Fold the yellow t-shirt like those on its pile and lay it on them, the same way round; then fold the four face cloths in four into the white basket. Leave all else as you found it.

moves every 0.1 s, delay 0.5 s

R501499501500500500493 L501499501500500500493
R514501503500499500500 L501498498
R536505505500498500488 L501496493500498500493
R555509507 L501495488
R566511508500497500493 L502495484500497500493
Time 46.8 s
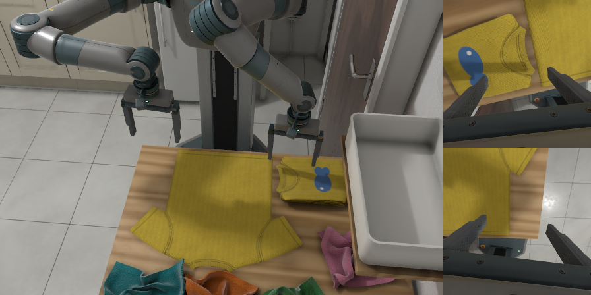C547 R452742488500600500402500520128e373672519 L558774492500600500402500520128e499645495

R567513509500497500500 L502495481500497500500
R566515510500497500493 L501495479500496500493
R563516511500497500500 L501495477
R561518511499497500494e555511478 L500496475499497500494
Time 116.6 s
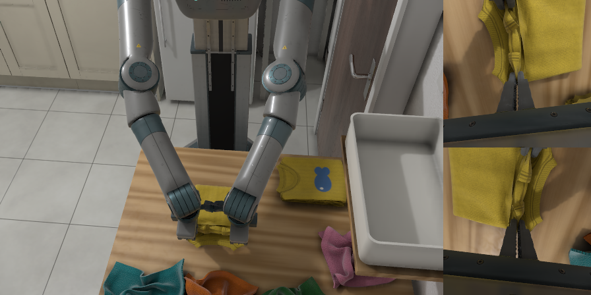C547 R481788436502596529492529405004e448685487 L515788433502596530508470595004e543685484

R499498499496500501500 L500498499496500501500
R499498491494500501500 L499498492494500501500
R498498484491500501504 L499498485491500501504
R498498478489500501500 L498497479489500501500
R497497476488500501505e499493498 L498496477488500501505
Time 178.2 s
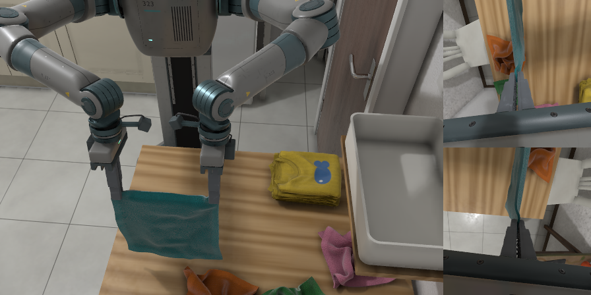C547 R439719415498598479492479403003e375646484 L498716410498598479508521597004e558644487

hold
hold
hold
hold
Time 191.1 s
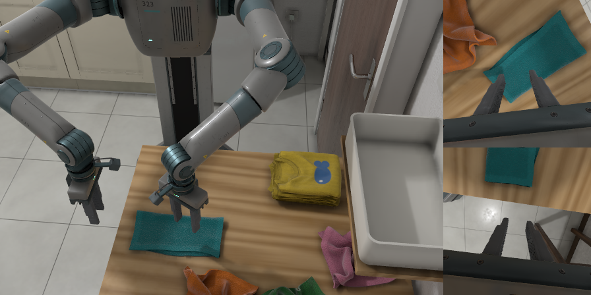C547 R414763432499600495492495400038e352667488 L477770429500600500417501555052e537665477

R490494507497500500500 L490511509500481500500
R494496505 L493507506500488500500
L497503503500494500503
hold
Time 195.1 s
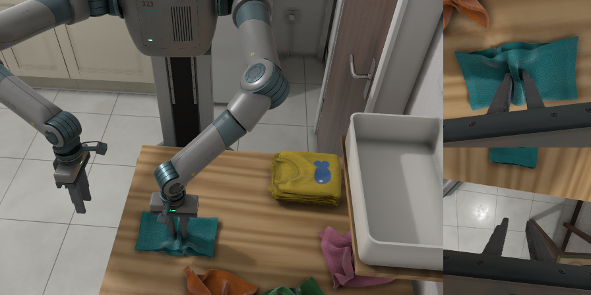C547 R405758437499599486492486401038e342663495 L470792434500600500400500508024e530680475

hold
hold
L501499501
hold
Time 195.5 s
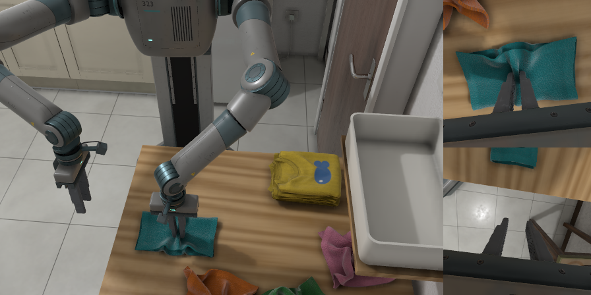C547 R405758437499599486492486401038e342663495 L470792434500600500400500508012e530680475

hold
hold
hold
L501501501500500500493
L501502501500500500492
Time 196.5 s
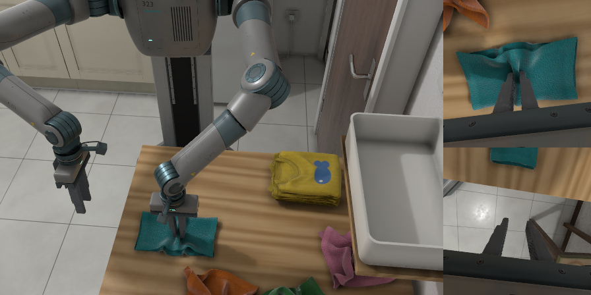C547 R405758437499599486492486401038e342663495 L470791434500600500400500508012e530679475

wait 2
L501496502
L501489502
L501483502
L501479502
L501476501
L501474501
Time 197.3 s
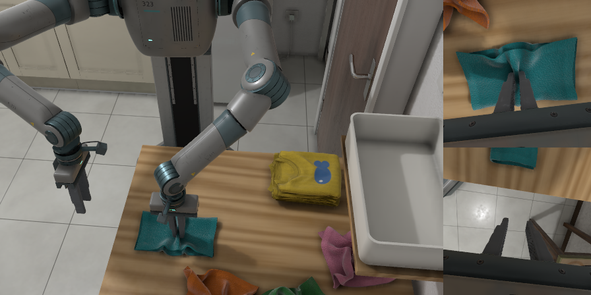C547 R405758437499599486492486401038e342663495 L470791434500600500400500508010e530680475

L501473501e502484501
L501471501
L502469501
L502468503
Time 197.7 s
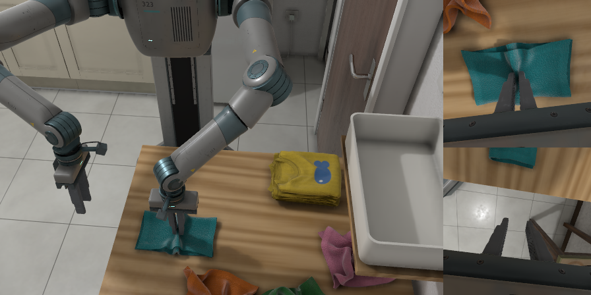C547 R405759437499599486492486401038e342663495 L470787434500600500400500508009e531677475

L503467502
L503468503
L503469503e504483503
L503471504e503483503
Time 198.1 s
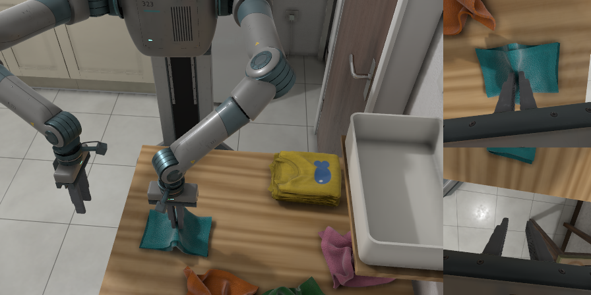C547 R405758437499599486492486401038e342663495 L470778434500600500400500508009e533671475

L505472504
L506473505
L507473505
L507476505
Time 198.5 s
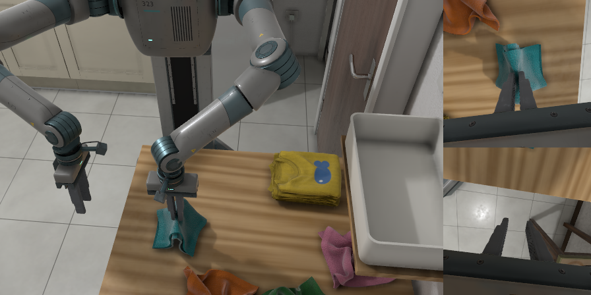C547 R405758437499599486492486401038e342663495 L470768434500600500400500508009e535665476

L505482504
hold
hold
hold
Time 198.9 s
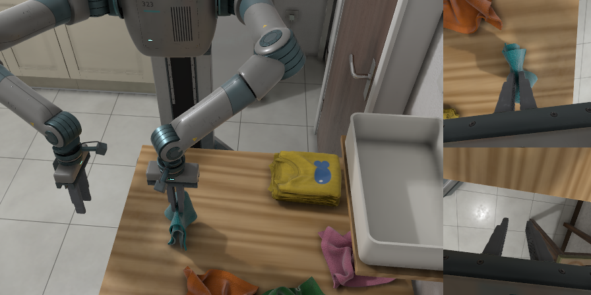C547 R405758437499599486492486401038e342663495 L472759435500600500400500508009e538658478

hold
L501499501
hold
hold
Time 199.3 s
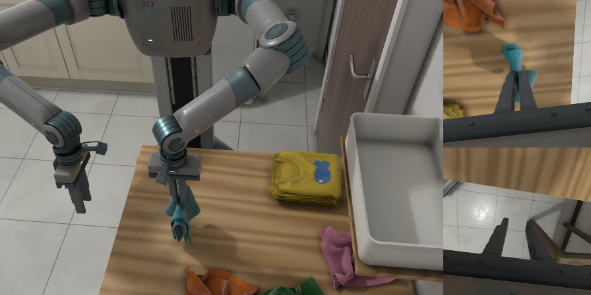C547 R405758437499599486492486401038e342663495 L473754436500600500400500508009e540655479

hold
hold
hold
hold
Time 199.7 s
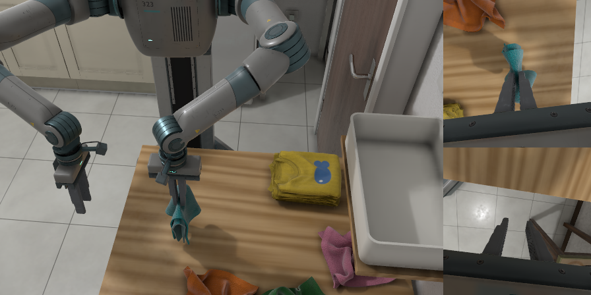C547 R405759437499599486492486401038e342663495 L473754436500600500400500508009e540655479

hold
hold
hold
hold
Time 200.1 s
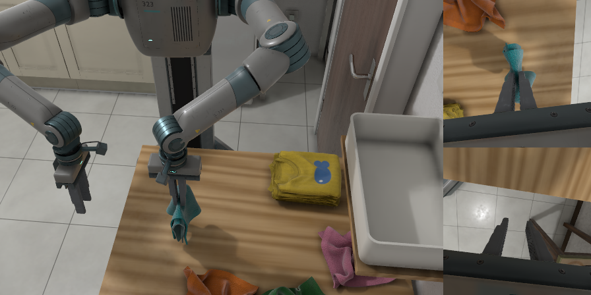C547 R405758437499599486492486401038e342663495 L473754436500600500400500508009e540655479

hold
hold
hold
hold
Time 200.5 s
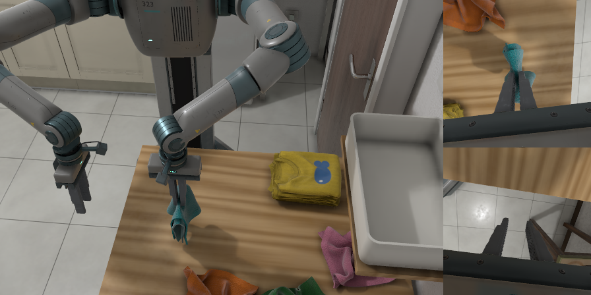C547 R405758437499599486492486401038e342663495 L473754436500600500400500508009e540655479

hold
L503499500500507500500
L505499498500515500500
L508500497500521500500e505506500
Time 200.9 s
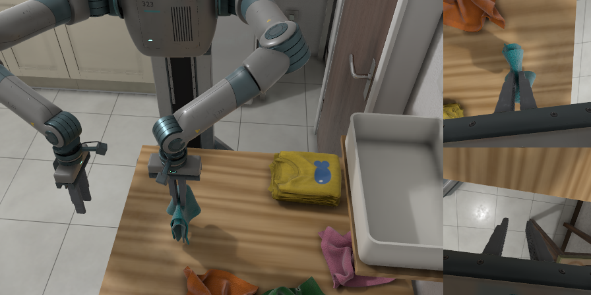C547 R405758437499599486492486401038e342663495 L473754436500600500400500508009e540655479

L509500497500523500500e505506500
L509500497499523500500e505505500
L508500497499523500500e504507499
L507500497500523500500e504509499
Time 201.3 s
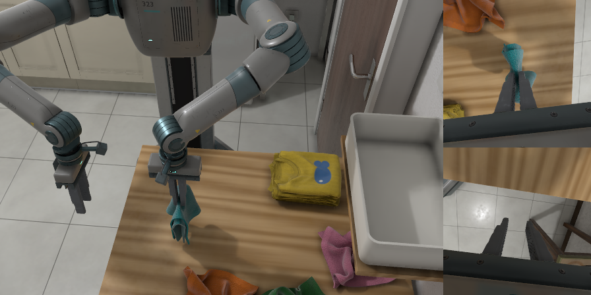C547 R405758437499599486492486401038e342663495 L473754436500600500401500511009e540655479

L507501496500523500500e504510499
L508500496500524500500e504509499
L508500496500524500500e505508500
L508500497500524500500e503508499
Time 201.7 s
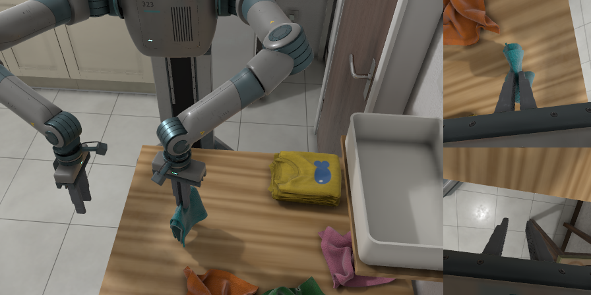C547 R405759437499599486492486401038e342663495 L476754435500600500407500535009e542656479

L508501497499523500500e503508499
L508501496499523500500e503505500
L509501496498523499500e504506500
L509501496498523499500e505504501
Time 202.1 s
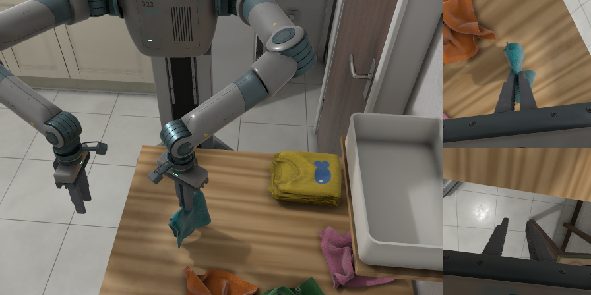C547 R405759437499599486492486401038e342663495 L478754433500600500419500559009e544658479

L510500496497523499500
L510500495497524499500
L510500495497524499500
L509501496497524499500
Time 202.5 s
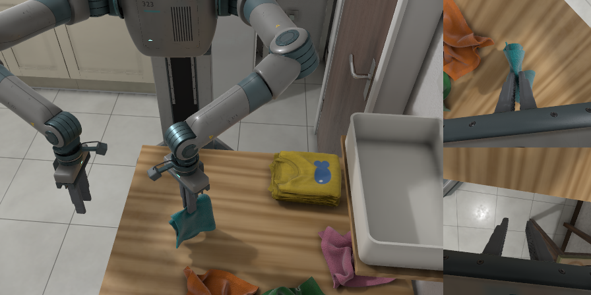C547 R405759437499599486492486401038e342663495 L480755432500600499437500578009e546659479

L509502496497523499500
L508502496497523499500
L508502497497523499500
L506502498497523499500e505504501
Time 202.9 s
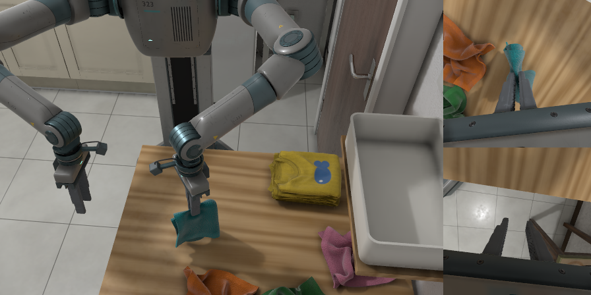C547 R405758437499599486492486401038e342663495 L483756430500600497459503591008e549660480

L504504500497522500500e505503501
L502507503495516500500e505503501
L502511507493509500500
L502517512492503500500
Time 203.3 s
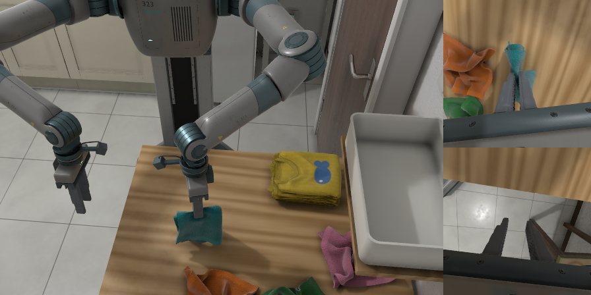C547 R405758437499599486492486401038e342663495 L486756428500600493484506599008e551662480

L502521517491501501500
L502524521491501501500
L503525523491501501500
L502524524491500501500
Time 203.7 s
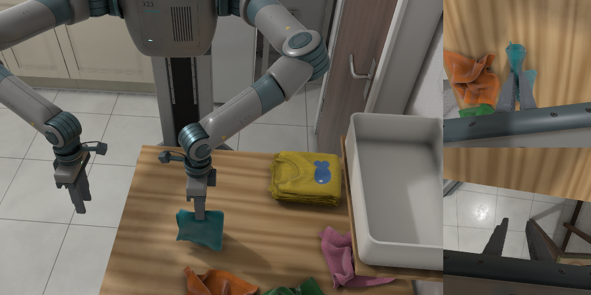C547 R405758437499599486492486401038e342663495 L487758428499599490506510599008e554662481

L502523524491500501500
L502522524490500502500e506514501
L503522524490500501500
L503521525490500501500
